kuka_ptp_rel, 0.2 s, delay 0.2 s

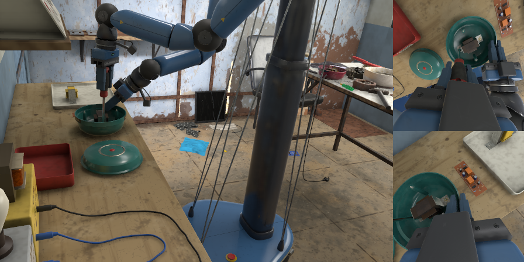R joints -18 -3 84 -38 -51 60, 531 -178 856, 65 -28 -71, -42 -91 -2, 11. L joints -31 31 70 -4 -98 -8, 558 -57 980, 8 3 -100, -62 -78 -7, 33. Torso joints 803. Base. Camera 710 1100 1350, -36 -84 -41, -93 36 8

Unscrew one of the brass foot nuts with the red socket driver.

R: GRIP(0.1)
L: PTP_REL {A1 0.43, A2 1.09, A3 -1.75, A4 0.57, A5 -0.44, A6 6.60}
L: GRIP(0.7)
